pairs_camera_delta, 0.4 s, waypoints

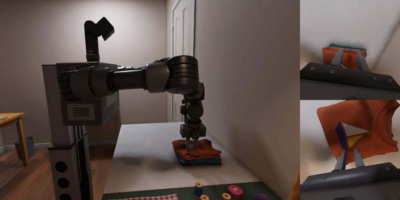R 202 233 811, 1 94 35, 100 -4 7, 24. L 239 152 980, 2 99 13, 100 -2 2, 41. Base. Camera 468, -2 -98 -18

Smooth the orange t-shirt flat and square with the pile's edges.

R: position x=+0 y=+9 z=+2 rotation rx=-1.6 ry=+0.1 rz=-0.2 | L: position x=+26 y=+31 z=-5 rotation rx=+1.8 ry=-1.9 rz=-0.2 grip=-7 | base forward=+0 left=+0 turn_left=+0.0
